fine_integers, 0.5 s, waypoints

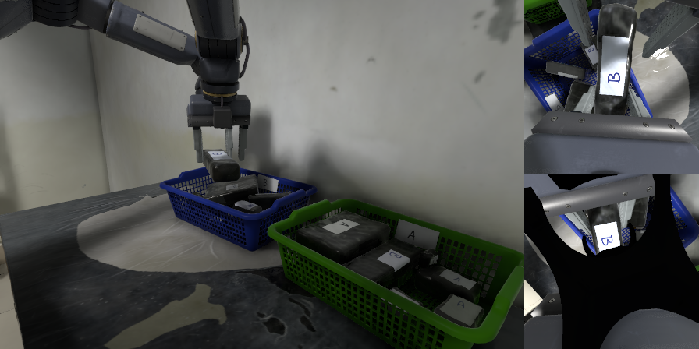R 568 91 200, 13 22 -97, 87 -50 1, 76. L 603 164 179, -11 -24 -97, -91 41 0, 56. Camera 210 -426 337, 65 71 -28, 74 -67 1
56762,9098,20038,-25897,-15032,-3465,7586,60306,16410,17908,15827,-24470,2088,5586

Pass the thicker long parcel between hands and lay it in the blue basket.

59169,219,21092,-28339,-10416,-3999,7586,61063,20383,17561,19480,-21375,3497,4800
